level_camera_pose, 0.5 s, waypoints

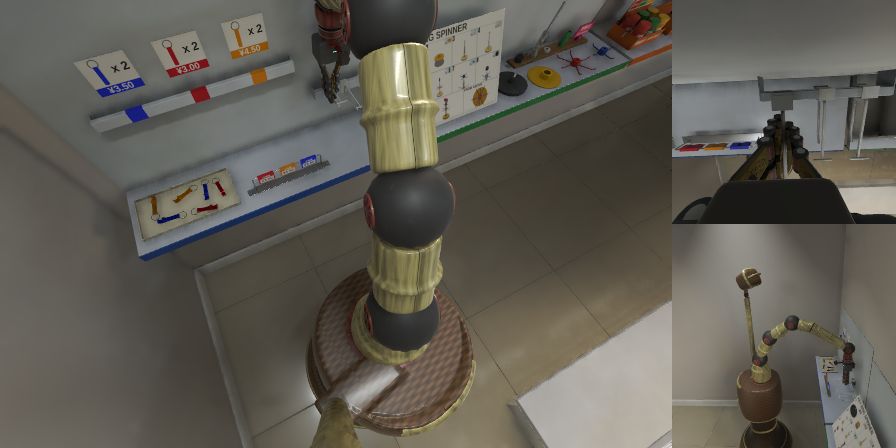R -13 638 763, -1 100 1, 90 0 43, 3. Base. Camera 826, 0 89 45, 100 0 0
R497660441499600501590500543003 B500500500

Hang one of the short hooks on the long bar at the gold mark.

R474635419500600505591498542000
